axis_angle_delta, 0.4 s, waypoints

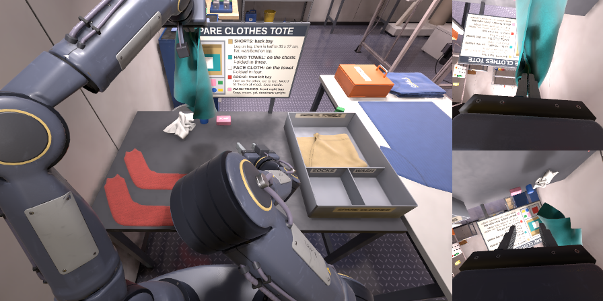R 516 -70 274, 89 31 -34, -22 94 28, 49. L 666 102 597, 84 0 -54, 0 100 0, 3. Base. Head 0 49. Camera 51 1 785, 66 0 -75, 0 -100 0

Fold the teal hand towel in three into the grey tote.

right position: 0.1 2.7 1.8; rotation: -0.36 -0.60 0.72 17.0; gripper: 5.4
left position: 0.7 0.0 -0.5; rotation: -0.06 -1.00 0.00 0.4; gripper: 0.1
head: 0.1 -0.1
